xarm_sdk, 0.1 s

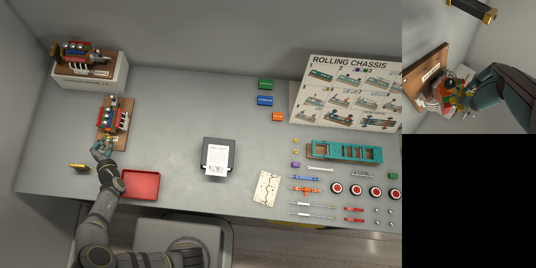R 430 338 103, 91 -13 -38, 14 99 -2, 3, tips 14 28 105, 13 49 106, 6 38 52. Base. Camera 145 -33 1153, 31 3 -95, 11 -99 0
arm.set_servo_cartesian([429.8, 337.5, 102.5, -177.7, 67.6, 174.2])
arm.set_gripper_position(28)
arm.move_thumb(13.5, 28.1, 104.6)
arm.move_index(13.2, 48.8, 105.7)
arm.move_middle(5.6, 37.9, 52.4)
base.move(0.0, 0.0, 0.0)

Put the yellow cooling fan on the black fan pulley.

arm.set_servo_cartesian([422.8, 357.3, 73.5, -165.5, 68.8, 192.5])
arm.set_gripper_position(0)
arm.move_thumb(14.7, 38.2, 101.5)
arm.move_index(14.3, 38.7, 102.3)
arm.move_middle(5.5, 37.9, 52.3)
base.move(0.0, -0.2, 0.0)
